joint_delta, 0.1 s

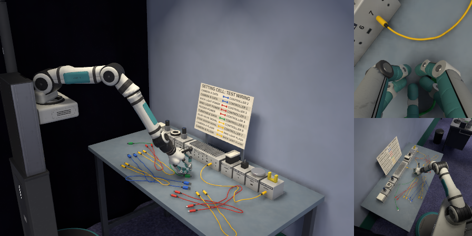R joints 49 76 74 98 20 54, 599 -480 863, 59 -15 -79, -76 20 -61, 21, tips 0 -18 147, 18 -6 146, 11 15 147, -11 15 147, -18 -6 146. Torso joints 878. Base. Camera -459 -1714 1748, 59 73 -34, 78 -63 0

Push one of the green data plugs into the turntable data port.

R491521475521484506499t500500500i500500500m500500500r500500500l500500500
